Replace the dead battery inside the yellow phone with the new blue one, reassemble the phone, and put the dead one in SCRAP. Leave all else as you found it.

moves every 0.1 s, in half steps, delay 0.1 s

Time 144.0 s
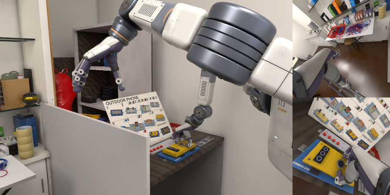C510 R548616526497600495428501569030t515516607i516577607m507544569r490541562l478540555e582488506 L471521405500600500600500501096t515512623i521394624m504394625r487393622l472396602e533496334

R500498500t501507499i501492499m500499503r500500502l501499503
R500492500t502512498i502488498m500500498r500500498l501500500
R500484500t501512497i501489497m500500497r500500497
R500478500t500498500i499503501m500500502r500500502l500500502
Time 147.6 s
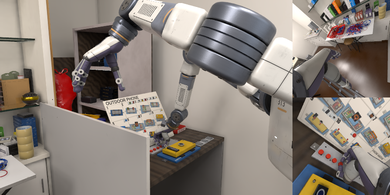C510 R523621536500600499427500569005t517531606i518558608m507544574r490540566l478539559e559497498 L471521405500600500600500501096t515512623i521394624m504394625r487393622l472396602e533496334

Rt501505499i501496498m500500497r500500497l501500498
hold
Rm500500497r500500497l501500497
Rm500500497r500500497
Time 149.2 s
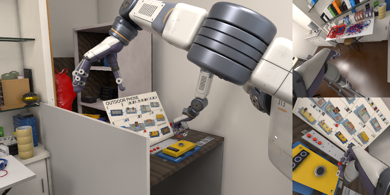C510 R551609542500600500427500569003t518533607i518558608m507545564r490543557l478541552e585484504 L471521405500600500600500501096t515512623i521394624m504394625r487393622l472396602e533496334

R519520505
R506514503
hold
R500502500
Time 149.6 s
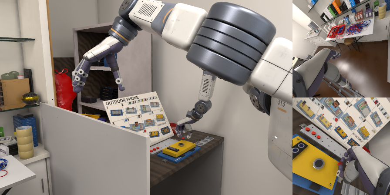C510 R554612542500600500427500569003t518533606i518558608m507545563r490543557l478541551e585487506 L471521405500600500600500501096t515512623i521394624m504394625r487393622l472396602e533496334

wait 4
R497502499
R497504499
R497504499
R499506498
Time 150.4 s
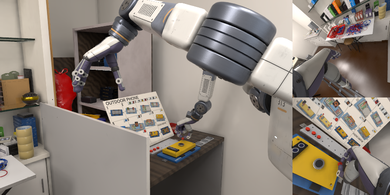C510 R553613542500600500427500569003t518533606i518558608m507545563r490543557l478541551e585487506 L471521405500600500600500501096t515512623i521394624m504394625r487393622l472396602e533496334

R500508500
R500510500
hold
hold
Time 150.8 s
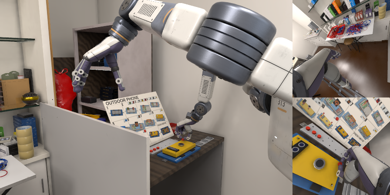C510 R553614542500600500427500569003t518533606i518558608m507545563r490543557l478541551e584488507 L471521405500600500600500501096t515512623i521394624m504394625r487393622l472396602e533496334

hold
R500502500t500503498i501496497
Rt500499500i500499500
R500498500t500498500i500502500
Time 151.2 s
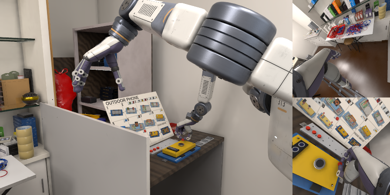C510 R553614542500600500427500569003t518533606i518559608m507545563r490543557l478541551e584488507 L471521405500600500600500501096t515512623i521394624m504394625r487393622l472396602e533496334

R502492499t500497500
R502490499t500498500
Rt500501500i500502500m500499504r500498503l501498502
Rm500499507r500499503l501498505
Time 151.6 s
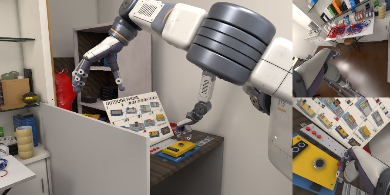C510 R553613542500600500427500569007t517531606i518560608m507545563r490543557l478541551e585487506 L471521405500600500600500501096t515512623i521394624m504394625r487393622l472396602e533496334

Rm500498508r500497504l501498505
Rm500500506r500499505
R498502501t500505500i500494500m499500505r500499506l500500505
hold
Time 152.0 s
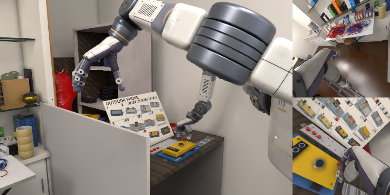C510 R553613542500600500427500569005t518532606i518562608m507543572r491540562l479539556e585487506 L471521405500600500600500501096t515512623i521394624m504394625r487393622l472396602e533496334

R500504500
Ri501494499
R500506500t500501500i501494499
R500512500t500497500i500499500
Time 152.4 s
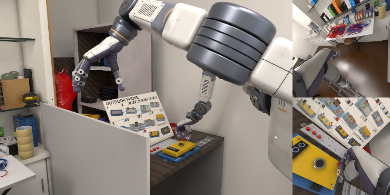C510 R553613542500600500427500569000t518537606i519554608m506543574r490540566l479539560e584488507 L471521405500600500600500501096t515512623i521394624m504394625r487393622l472396602e533496334

R500522500t501503497i501495497m500500499r500500499l500500499
R502538499t501510494i502490494m500500497r500500497l500500497
R503542501t502517491i503485491l501500497
R504538500m500500497r500500497
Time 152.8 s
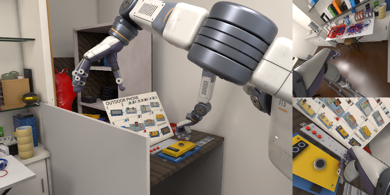C510 R553615542499600501427499569000t517538603i520550604m506543572r490540564l479539558e583490508 L472520404500600500600500501096t515512623i521394624m504394625r487393622l472396602e533496334

R504528500m500500497r500500497l501501497
R504512500m500500497
R504504500m500500497r500500497
R504504500499500498500i503486492m500500497r499500497l500500498
